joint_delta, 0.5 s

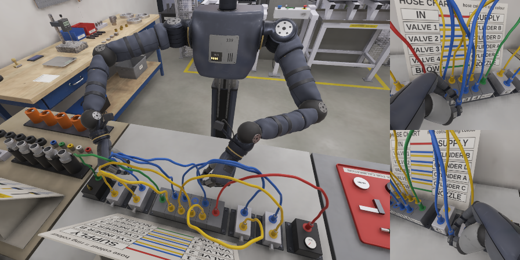R joints 78 57 -100 77 127 -31 5, 624 -267 99, -11 62 -77, 99 6 -9, 1, tips 14 35 124, 16 58 125, 7 45 63, -10 43 56, -22 42 51. L joints 49 29 -57 93 44 -53 72, 609 12 109, -3 -64 -77, -99 -6 9, 1, tips 13 -35 124, 16 -57 126, 7 -45 62, -10 -43 56, -22 -42 51. Torso joints 763. Base. Camera 940 94 674, -69 -20 -70, -24 97 -4

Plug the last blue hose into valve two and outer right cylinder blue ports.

R469469533444522494453499t502512497i502489496r500500500l500500500 L501478496462486524486499t503489497i502512496m500500501r500500500l501500501 B500500500
